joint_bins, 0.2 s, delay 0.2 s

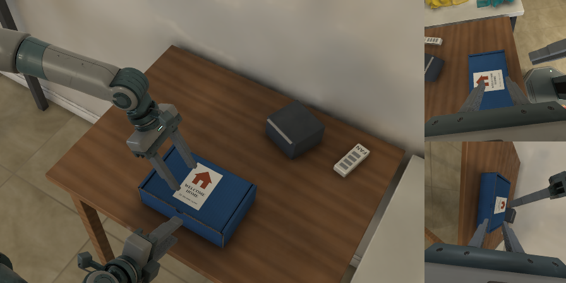R joints 6 35 -69 131 -40 -82 -15, 444 -140 138, 86 -1 -50, 50 0 86, 40. L joints 67 19 -93 91 77 -53 -19, 574 -80 149, 0 -47 -88, -100 0 0, 60. Torso joints 897. Base. Camera 69 -477 1157, 50 31 -81, 52 -85 0

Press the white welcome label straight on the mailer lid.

128 128 128 128 128 128 128 80 134 141 127 140 134 127 127 120 129 128 128 128
